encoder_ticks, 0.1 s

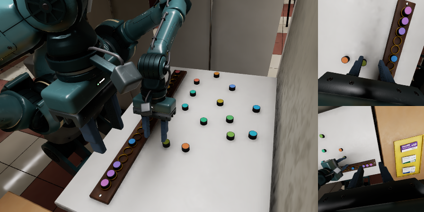R joints 154 48 -125 87 -51 109 -148, 400 -311 280, 0 0 -100, 0 -100 0, 44. L joints 119 2 -105 95 120 -63 -5, 365 -115 61, -1 -22 -97, -100 0 1, 44. Torso joints 248. Base. Camera 607 -492 532, -38 67 -63, 91 40 -12
3804,2591,624,3034,1463,3293,369,44,3399,2073,856,3125,3416,1330,1986,44,248,0,0,2048

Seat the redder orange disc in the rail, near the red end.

3804,2592,624,3036,1463,3292,369,44,3376,2041,835,2998,3425,1238,1895,44,249,0,0,2048
